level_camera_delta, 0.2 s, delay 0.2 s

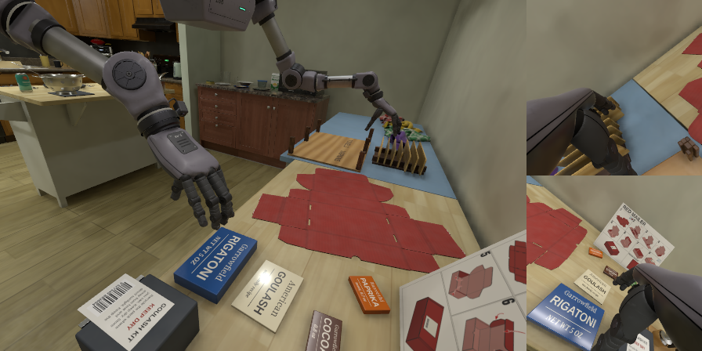R -98 242 364, 0 100 0, 89 0 -46, 96, tips 15 -12 123, 26 105 124, 5 106 125, -16 106 122, -40 102 103. L 542 243 1030, 0 100 0, -89 0 46, 96, tips 15 12 123, 26 -105 124, 5 -106 125, -16 -106 122, -40 -102 103. Base. Camera 1241, 3 44 90, 100 -7 0

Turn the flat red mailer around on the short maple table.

R531502514498490495495t500507501i499493501m500493500r501493500l501495503 L478502480497511496495t500493501i499507501m500507500r501507500l501505503
